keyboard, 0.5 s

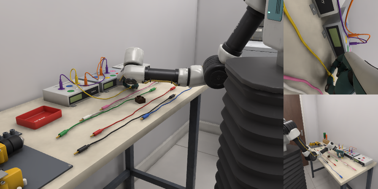R -45 386 1191, 39 79 47, -78 0 63, 1, tips 17 35 106, 20 57 109, 6 44 67, -10 42 59, -21 40 54. Base. Camera 390, 0 33 94, 100 1 0

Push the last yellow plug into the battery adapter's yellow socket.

> a7 r25 k8 e7 j16 x1 thumb 0 -7 4 index -1 5 4 middle 0 1 -2 ring -1 1 -2 little 0 1 -1
